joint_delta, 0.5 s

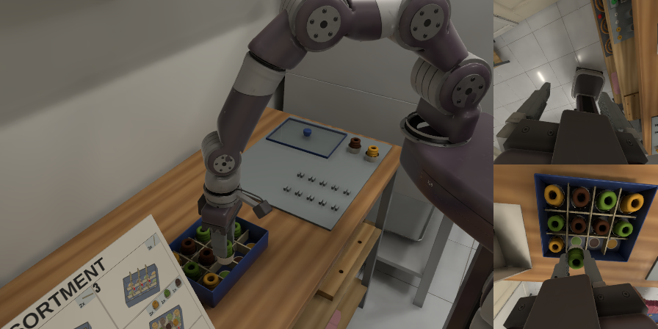R joints 12 42 34 78 0 25 31, 472 -277 103, 1 0 -100, -68 -73 0, 30. L joints 7 26 5 114 0 35 -7, 426 231 267, 0 0 -100, 0 -100 0, 94. Torso joints 808. Base. Camera 682 311 727, -34 -75 -56, -91 40 0

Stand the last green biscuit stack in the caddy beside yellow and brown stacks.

R502521503487500489498494 B500500500
